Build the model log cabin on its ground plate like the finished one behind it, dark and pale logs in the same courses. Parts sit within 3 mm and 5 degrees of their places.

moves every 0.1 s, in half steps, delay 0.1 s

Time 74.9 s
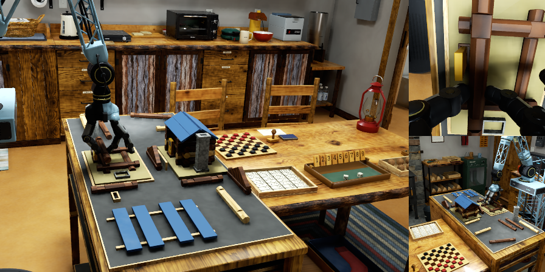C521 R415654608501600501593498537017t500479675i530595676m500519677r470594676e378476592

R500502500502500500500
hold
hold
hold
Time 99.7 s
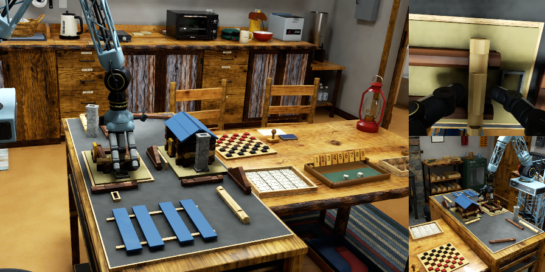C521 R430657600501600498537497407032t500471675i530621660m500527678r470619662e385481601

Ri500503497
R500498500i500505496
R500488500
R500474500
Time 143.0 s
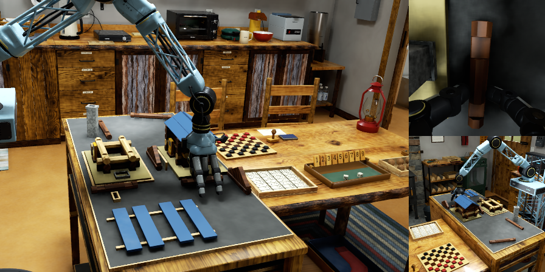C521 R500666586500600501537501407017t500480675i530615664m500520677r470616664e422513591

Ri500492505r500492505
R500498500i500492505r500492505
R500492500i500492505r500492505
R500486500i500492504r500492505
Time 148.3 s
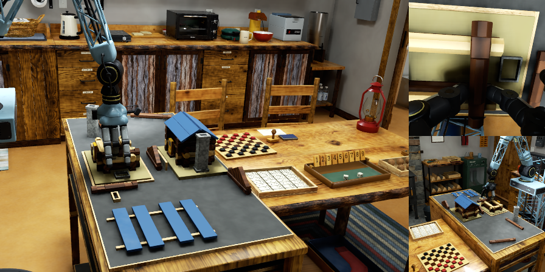C521 R425651599502600498537497407021t500478675i530595676m500522678r470599675e378476597

Rt500499500m500500499
Rt500496500m500503500
hold
Rm500503500
Rt500497500i500513493m500501500r500511493
Ri500519489m500501500r500515491
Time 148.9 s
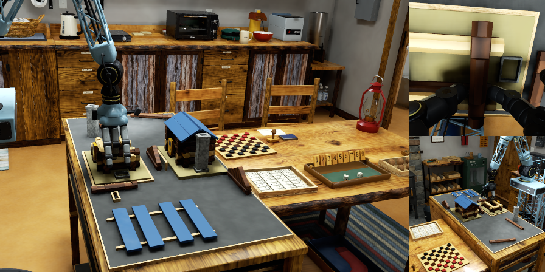C521 R425651599502600498537497407028t500474675i530595676m500525677r470599675e378476597

Rt500498501i500523485r500515490
Ri500516489r500513490
Ri500511491r500506495
Rt500499500i500506495r500507494
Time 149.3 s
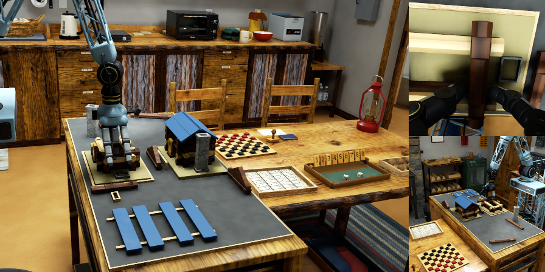C521 R425651599502600498537497407030t500472676i530619662m500526678r470614666e378476597

R500498500i500504497r500506495
R500490500
R500480500i500501499
R500466500500498500500r500505495
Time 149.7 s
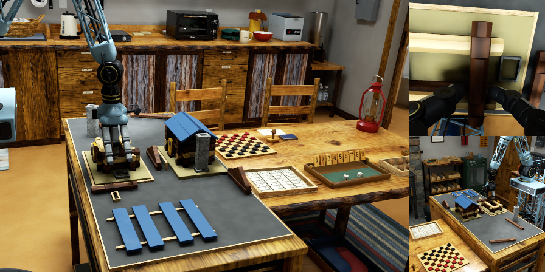C521 R425650599502600498537497407031t500471676i530624657m500526678r470616664e377476597

R498458498500494500500
R502460492500486498500
R503468486500478498500t500497500m500504500r500506495
R504476480502476498500t500493500m500507500r500506495
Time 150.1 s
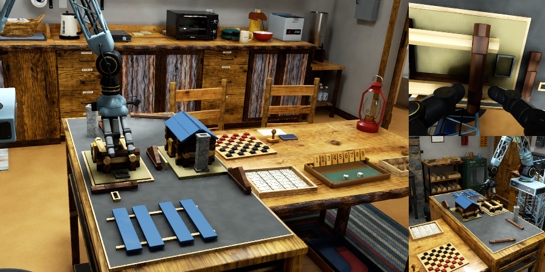C521 R425642598504600498543497410031t500471676i530624657m500526678r470616665e369472595

R503484478502476498500t500490500m500510500
R503490476502476498500t500489500m500511501r500505496
R506494475502476498500t500488500m500512501r500505496
R507498475502476498500t500488500m500512500r500505496
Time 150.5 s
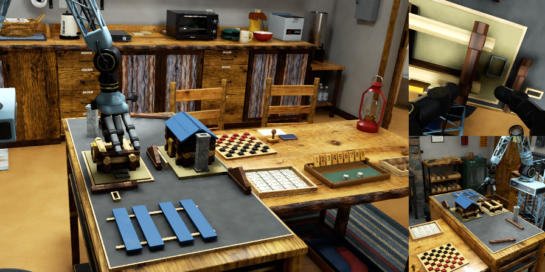C521 R426639593505600500558498419052t500461676i530624657m500537678r470620662e366470589

R506500475502476498500t500487500m500512500r500504496
R505502477500476498500t500487500m500512500
R505502479500476498500t500487500m500512500r500503497
R505502479502476500500t500488500m500512500
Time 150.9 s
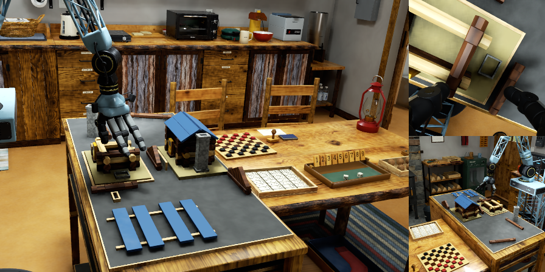C521 R428639588506600502571497430081t500447676i530624657m500551678r470621660e367470584

R505504477502476500500t500488500m500512500r500503497
R505504477502476498500t500488500m500512500r500504496
R502504480502476498500t500487500m500511500
R502504480502476498500t500487500m500511500
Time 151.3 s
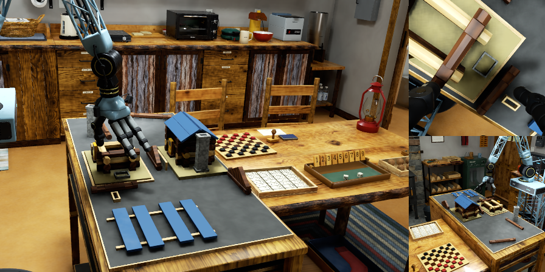C521 R429640584506600505583498444109t500434676i530624657m500566679r470621660e368470579

R505506479502476498500t500487500m500511500
R505506479504476499500t500488500m500512500
R505506479504476501500t500490500m500512499
R505508479502476500500t500489500m500511499
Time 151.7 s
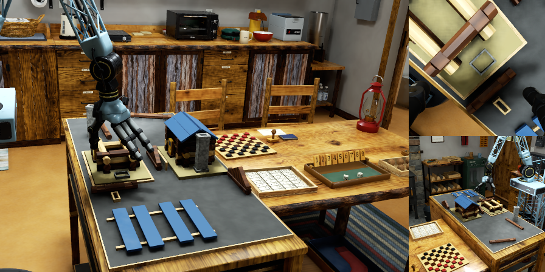C521 R429641580505600508591498459138t500419676i530624657m500580679r470621660e370471573

R506508481502476498500t500490500m500508500
R504508482502476498500m500505500
R504508480502476500500
R504510480504476501500
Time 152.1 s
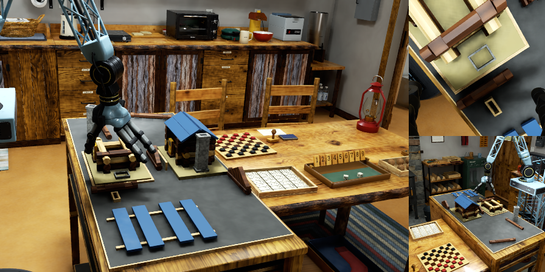C521 R430643576504599510597498475152t500408676i530624657m500591678r470621660e372472567

R504512480504476501500
R502512480502476500500
R504512482502476498500
R505514485502476498500
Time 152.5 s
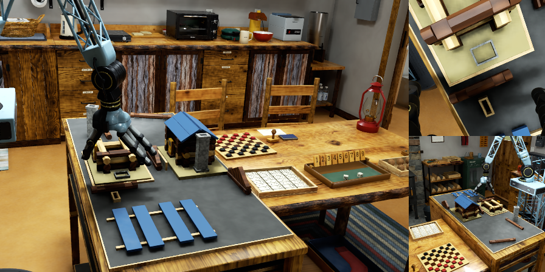C521 R431645572502599512600499492152t500407676i530624657m500591678r470621660e375474561

R504516480504476501500
R504516482502476500500
R503518484502476500500
R503520486502476500500
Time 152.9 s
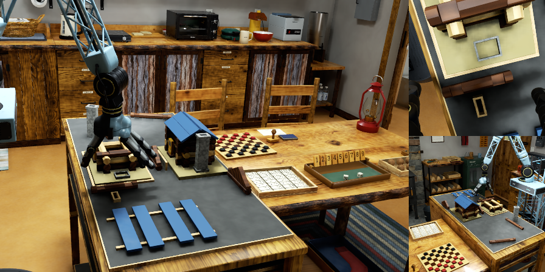C521 R432648569500599514600499510152t500407676i530624657m500591678r470621660e379477555

R505524487504476501500
R505528489503476503500
R502528490502476500500e525524469
R501526494502478500500e522522474
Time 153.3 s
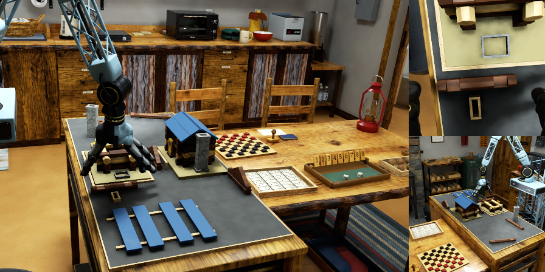C521 R433653566495599516596500527152t500407676i530624657m500591678r470621660e384481549

R501524496502484500500e521520480
R500518498500490500500e517514489
R500512500500494500500e510508494
R498504500500496500500
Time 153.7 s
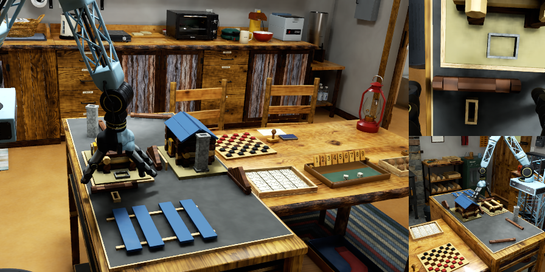C521 R433658565494599516593500537152t500407676i530624657m500591678r470621660e388485545

R500500500
hold
hold
R500512500
R498522498500502500500
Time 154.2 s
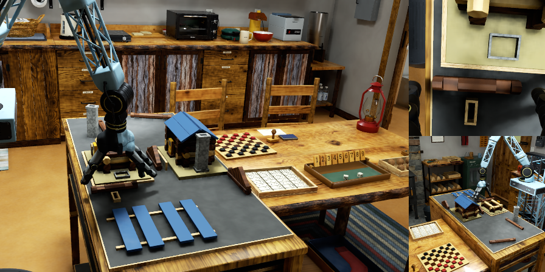C521 R433658565493598516592500538152t500407676i530624657m500591678r470621660e389486545

R500532500
R500532500
R500528500
R500520500
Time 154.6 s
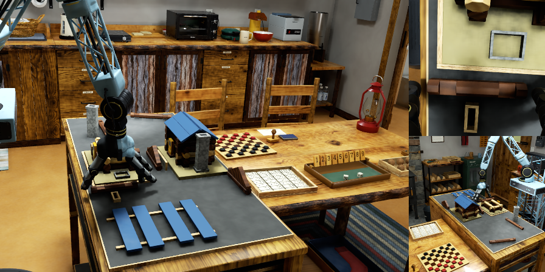C521 R433664565493598516593500538152t500407676i530624657m500591678r470621660e393490543

hold
hold
hold
R500500500t500503500m500496500r500503497
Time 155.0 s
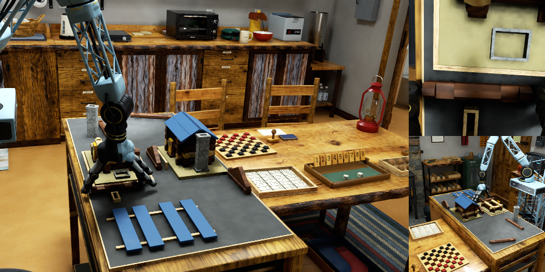C521 R433666565493598516593500538152t500407676i530624657m500591678r470621660e395491543

Rt500505500m500495500
Rm500495500
Rt500503499m500496500r500504496
Rt500503499m500495500
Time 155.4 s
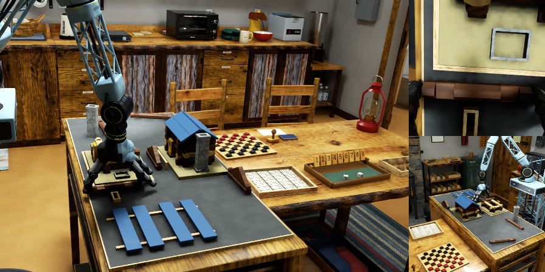C521 R433666565494598516593500538150t500412677i530624657m500586678r470620661e395491543

Rt500504502i500499501m500491503r500504497
Rt500517506i500494505m500471506r500501499
Rt500531507i500493506m500451505r500497503
Rt500535507i500492506m500447503r500492506
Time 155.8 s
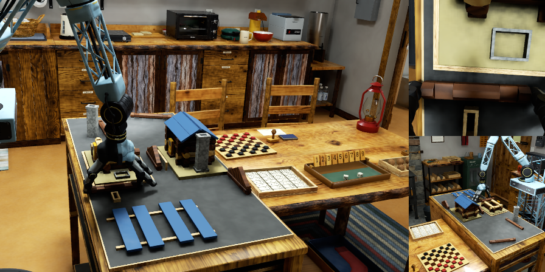C521 R433666565494598516593500538146t500413677i530623658m500582679r470622660e395491543

Rt500536505i500492506m500446501r500492506
Ri500492506r500492506
Ri500492505m500445501r500492505
Ri500492505r500492505
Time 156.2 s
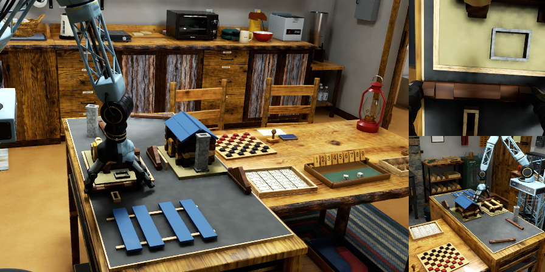C521 R433666565494598516593500538143t500416677i530613666m500582679r470613666e395491543

R500494500t500532505i500492505m500446502r500492505
R500484500i500492505m500447502r500492505
R499464504t500531505i500492505m500449502r500492504
R495442511t500530506i500493504m500449503r500495502
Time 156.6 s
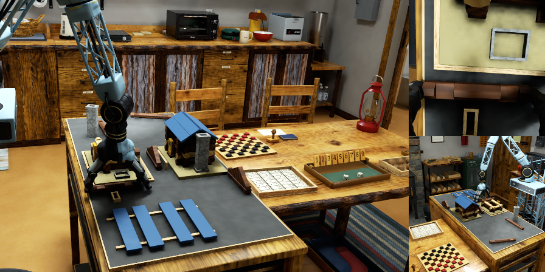C521 R433665565494598516593500538143t500416677i530604672m500582679r470604672e394490543

R491426531t500534506m500447502r500497501
R488422557t500535506m500446502r500496502
R485432579
R482444590500502502500
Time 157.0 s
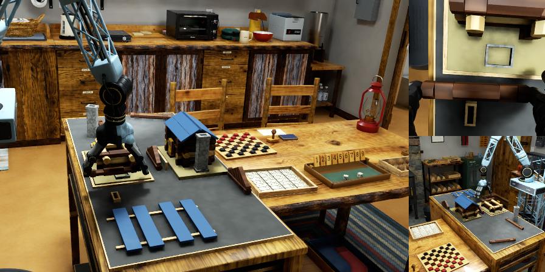C521 R432652571494599516593500538143t500415677i530597676m500581679r470598675e383481550

R479454596
R478462602
R477468604
R477472604t500533505i500499500m500446502
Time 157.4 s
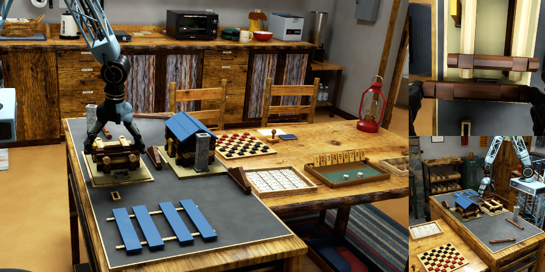C521 R427641590494599515593500537143t500416677i530597676m500582679r470595677e375474562

R477474604
R478476604t500531505i500499500m500448502
R477484606i500498500m500449503
R477498606
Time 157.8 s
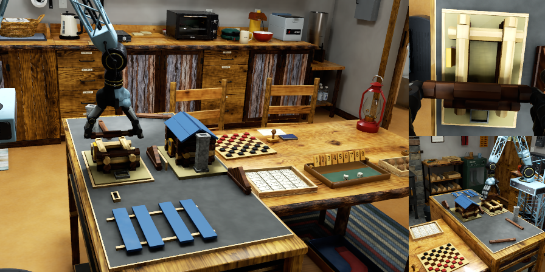C521 R422636612493599515593500537143t500415677i530596676m500582679r470595677e370471573

R480520592t500530505m500451503
R487542569
R493550541t500529505m500452503
R496542518
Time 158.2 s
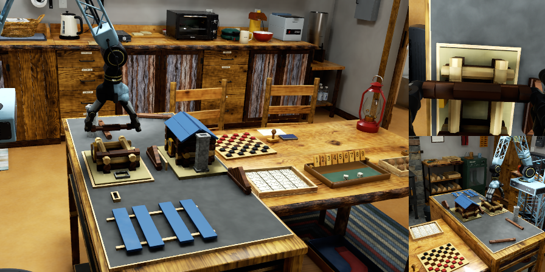C521 R418639630493599515593501537143t500415677i530594676m500582679r470595677e375473582

R497526503m500453503
hold
hold
hold
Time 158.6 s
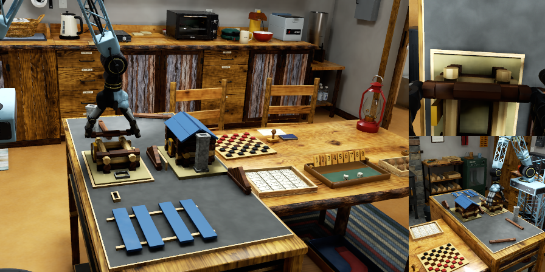C521 R417646633493598516593501537143t500415677i530594676m500582679r470595677e381476584

hold
R500502498
R500506498
R498510498
R498512498
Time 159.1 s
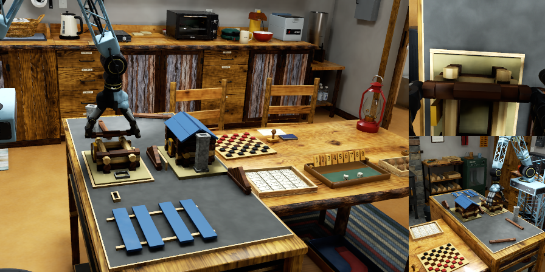C521 R417646632493598516593500537143t500415677i530594676m500582679r470595677e381477584

R498512498502502498500
R500512498
R500512498
R500510500
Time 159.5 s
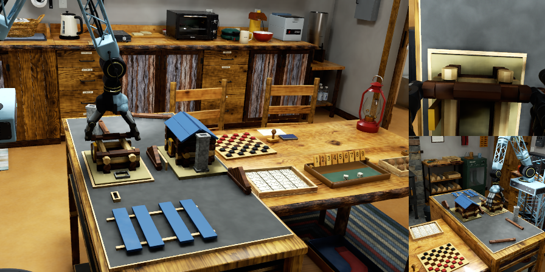C521 R417649632494598517593499536143t500415677i530594676m500582679r470595677e383478583

R500510500
R500508500
R500506500t500516504m500474504
Rt500501501m500498501
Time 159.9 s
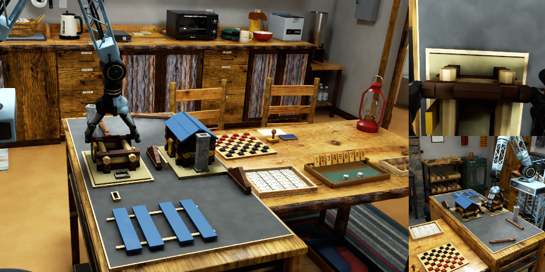C521 R417651632494598517593499536143t500415677i530594676m500582679r470595677e385479584

R498502500t500499500m500500501
Rm500500501
Rt500500501m500499501
R500500500t500499501m500499501
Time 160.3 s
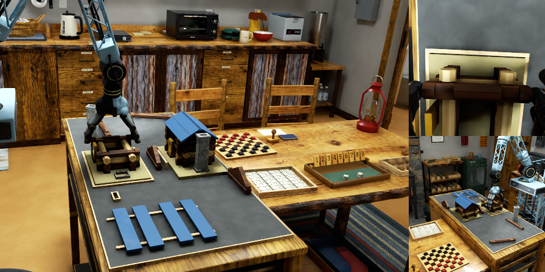C521 R417651632494598517593499536149t500413676i530594676m500586678r470595677e386479584

Rt500496500i500504498m500502500r500504498
Rt500496500m500503501
hold
Ri500511495m500501500r500511494
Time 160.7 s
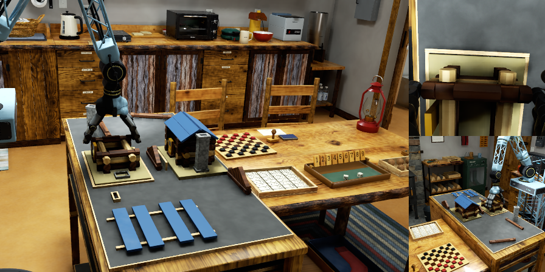C521 R417651632494598517593499536152t500409676i530597675m500589679r470598675e386479584

Ri500514492r500517490
Ri500520488m500500499r500518489
Rt500500499i500517488m500501499r500515489
Ri500513491r500510491
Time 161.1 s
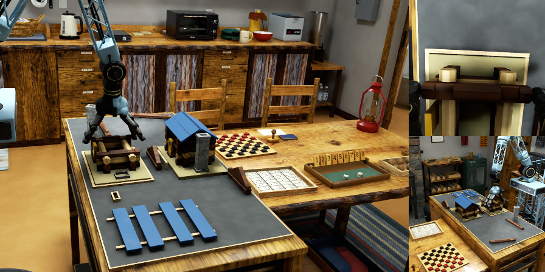C521 R417651632494598517593499536152t500408677i530614665m500589679r470616665e386479584

Ri500507494
R500496500r500505496
R500490500
R500478500i500501499
